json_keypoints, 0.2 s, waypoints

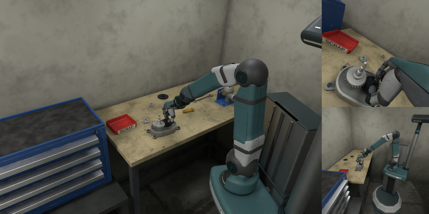R 260 -412 55, 14 0 -99, 22 -97 3, 19, tips 16 23 107, 17 70 108, 6 44 66. Base. Camera 484 622 759, -16 -85 -51, -98 18 1
{"arm": {"points": [243.0, -412.3, 174.0, 255.8, -392.7, 54.6, 264.6, -430.9, 55.8], "thumb": [16.3, 22.7, 107.2], "index": [16.9, 70.2, 107.6], "middle": [6.3, 43.8, 66.3]}, "base": [0.0, 0.0, 0.000]}

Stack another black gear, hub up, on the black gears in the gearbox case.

{"arm": {"points": [242.9, -412.3, 176.9, 255.9, -392.9, 57.6, 264.6, -430.7, 58.7], "thumb": [16.4, 23.6, 106.3], "index": [16.6, 70.8, 107.9], "middle": [6.3, 43.8, 72.3]}}
